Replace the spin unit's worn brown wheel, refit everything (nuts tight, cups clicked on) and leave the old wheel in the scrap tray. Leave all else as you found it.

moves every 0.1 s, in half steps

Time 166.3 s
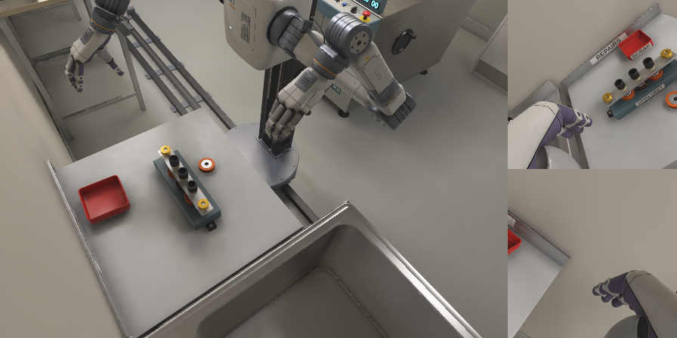C554 R403654435500600500418500442096t515488623i521606624m504606625r487607622l472604602e405628528 L529640387500600500582500558096t515512623i521394624m504394625r487393622l472396602e602652414

hold
B500503501
B500512505
B500525510
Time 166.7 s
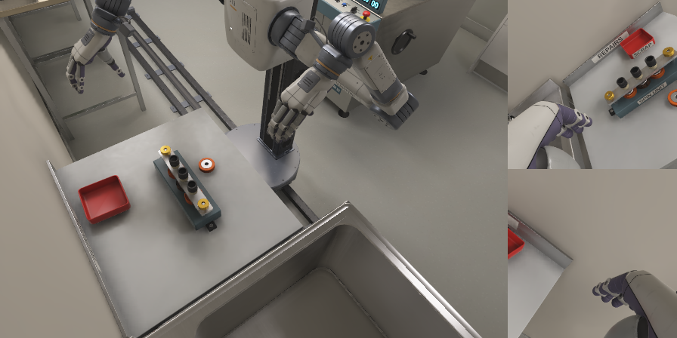C554 R405654432500600500419500441096t515488623i521606624m504606625r487607622l472604602e406628526 L531639385500600499581500559096t515512623i521394624m504394625r487393622l472396602e604652413

B501537515
B501547520
B501554523
B503560525
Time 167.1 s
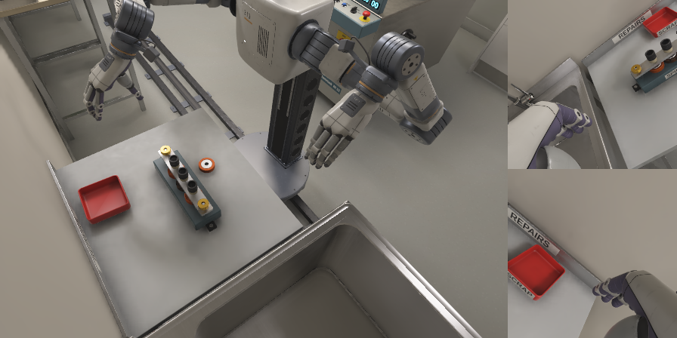C554 R424654406500600500423500436096t515488623i521606624m504606625r487607622l472604602e418628503 L553640368500600500577500564096t515512623i521394624m504394625r487393622l472396602e621652402

B505562526
B506562526
B506561526
B507557525
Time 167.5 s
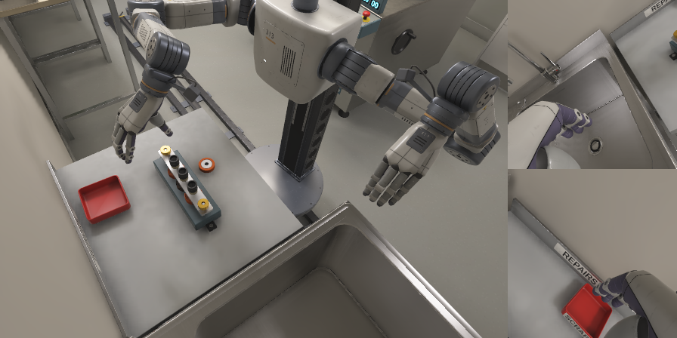C554 R449654374500600500428500430096t515488623i521606624m504606625r487607622l472604602e435628471 L581640346500600500572500570096t515512623i521394624m504394625r487393622l472396602e646653386

B508550522
B508542518
B506532514
B503521509
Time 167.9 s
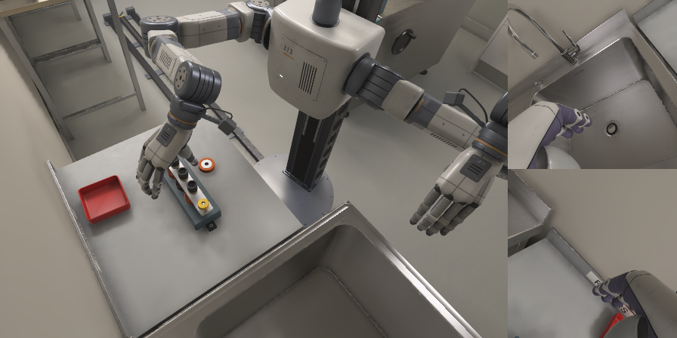C554 R464655355500600501432500427096t515488623i521606624m504606625r487607622l472604602e447628448 L597641334500600500568500573096t515512623i521394624m504394625r487393622l472396602e663653376

B502509504
hold
hold
hold
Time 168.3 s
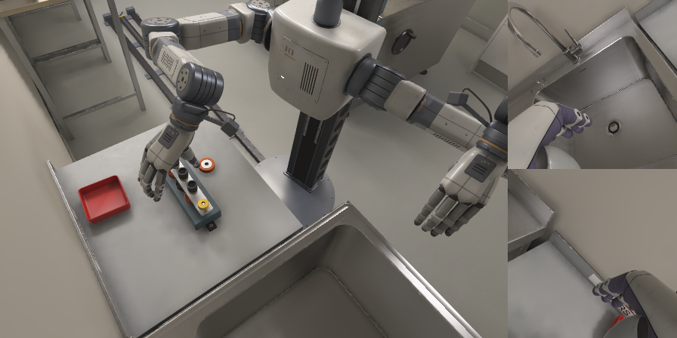C554 R466654354500600500432500427096t515488623i521606624m504606625r487607622l472604602e449628445 L599640333500600500568500573096t515512623i521394624m504394625r487393622l472396602e665652375

hold
hold
hold
hold
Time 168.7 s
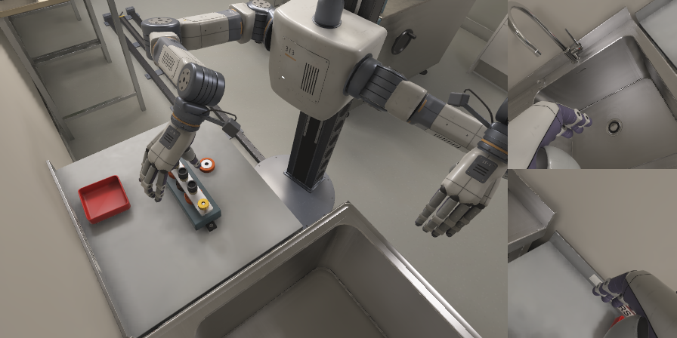C554 R466654353500600500432500427096t515488623i521606624m504606625r487607622l472604602e449628445 L599640333500600500568500573096t515512623i521394624m504394625r487393622l472396602e665652375

hold
hold
hold
E486505
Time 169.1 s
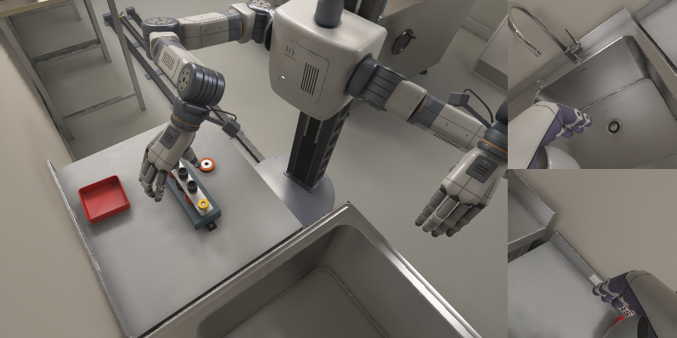C554 R466654353500600500432500427096t515488623i521606624m504606625r487607622l472604602e449628445 L599640333500600500568500573096t515512623i521394624m504394625r487393622l472396602e665652375

E459514
E426526
E397536
E382541
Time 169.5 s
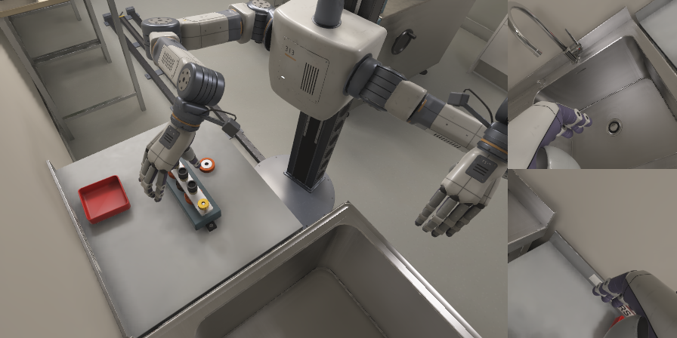C554 R466654353500600500432500427096t515488623i521606624m504606625r487607622l472604602e449628445 L599640333500600500568500573096t515512623i521394624m504394625r487393622l472396602e665652375

E385540
E404533
E438522
hold
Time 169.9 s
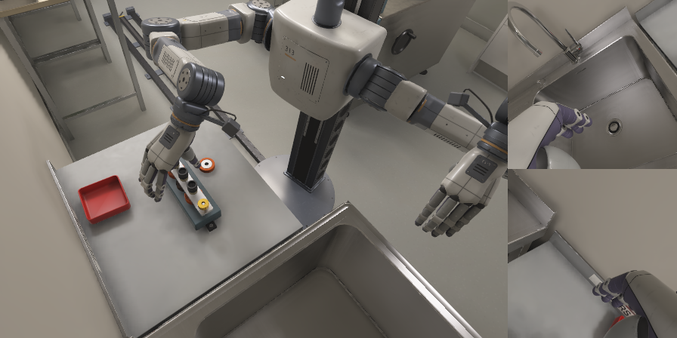C554 R466654353500600500432500427096t515488623i521606624m504606625r487607622l472604602e449628445 L599640333500600500568500573096t515512623i521394624m504394625r487393622l472396602e665652375

hold
hold
hold
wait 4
Ri501500500m501500500r500484501l500495502
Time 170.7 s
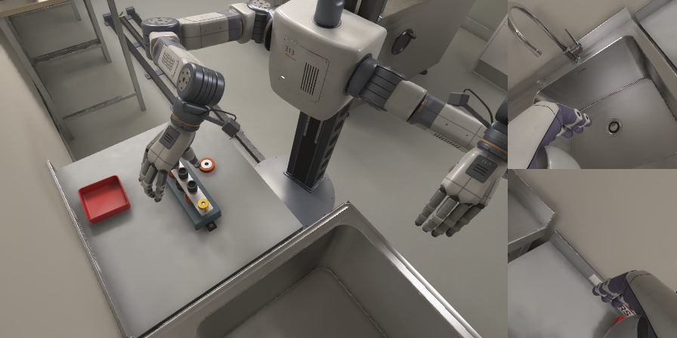C554 R466654353500600500432500427096t515488623i521606624m504606625r487606622l472604602e449628445 L599640333500600500568500573096t515512623i521394624m504394625r487393622l472396602e665652375

Ri502500500r500456492l502471507
Ri502500500m502500500r502438465l506442491
Rr503453448l507442463
Rr502479458l505468455
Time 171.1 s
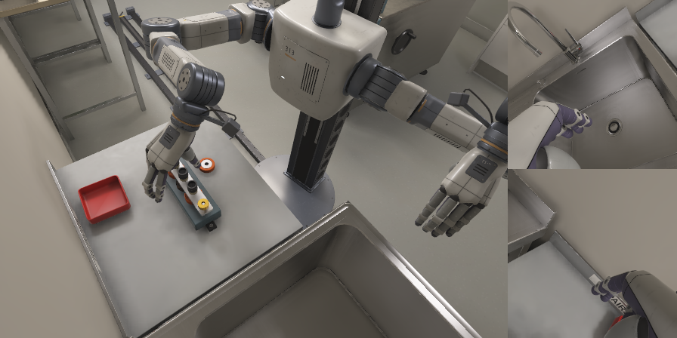C554 R466654353500600500432500427096t515488623i523606624m506606625r490540579l479539582e449628445 L599640333500600500568500573096t515512623i521394624m504394625r487393622l472396602e665652375

Rl501493470
Rl500501487
Rt500503501i501496501m500496500r500501496
R498504512500502500500t500512501i500485501m500488500l500500497
